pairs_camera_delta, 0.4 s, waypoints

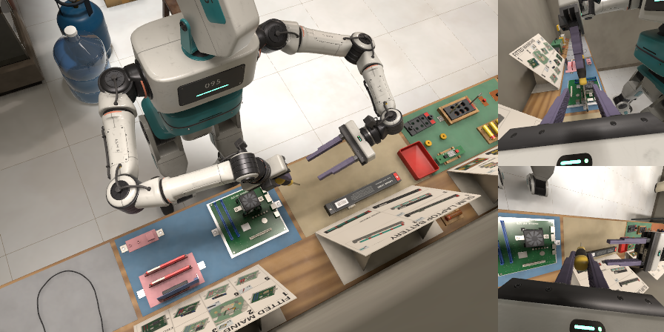R 98 40 1214, 42 14 90, 84 -43 -33, 28. L 205 4 1247, -84 52 15, -45 -83 34, 58. Base. Camera 1335, 9 -42 -90

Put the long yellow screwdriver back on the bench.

R: position x=+26 y=-2 z=+12 rotation rx=+0.0 ry=+6.3 rz=-9.2 grip=-28 | L: position x=-24 y=+15 z=+4 | base forward=+0 left=+0 turn_left=+0.0
